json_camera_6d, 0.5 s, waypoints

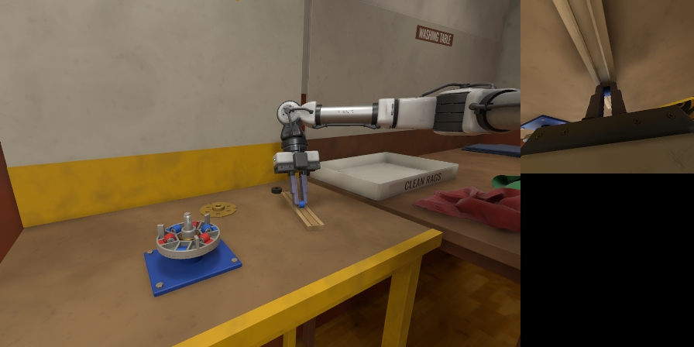R 101 67 641, 8 99 -14, 98 -6 17, 13. Base. Camera 265, 0 -96 -26
{"arm": {"position": [0.101, 0.067, 0.641], "rotation": [-0.163, 0.154, 0.975, 0.983, -0.056, 0.173], "gripper": 0.013}, "base": [0.000, 0.000, 0.000]}

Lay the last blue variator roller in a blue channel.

{"arm": {"position": [0.100, 0.063, 0.642], "rotation": [-0.148, 0.320, 0.936, 0.983, -0.056, 0.174], "gripper": 0.008}, "base": [0.000, 0.000, 0.000]}
